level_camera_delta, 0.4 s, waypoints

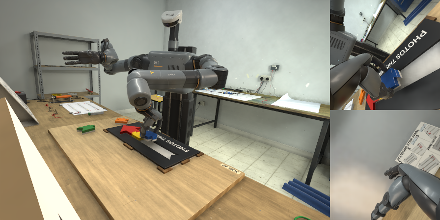R -413 -5 900, 3 2 -100, -99 14 -2, 96, tips 17 -13 122, 29 106 124, 6 107 125, -18 107 121. L -48 287 707, -24 94 25, -61 5 -79, 29, tips 17 -13 124, 26 -73 125, 6 -45 63, -14 -43 56. Base. Camera 1209, 2 26 97, 100 -6 0

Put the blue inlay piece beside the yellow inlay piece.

R500500500 L500509501500501500485t502485498i499515497m500500500r500500500 B500500500
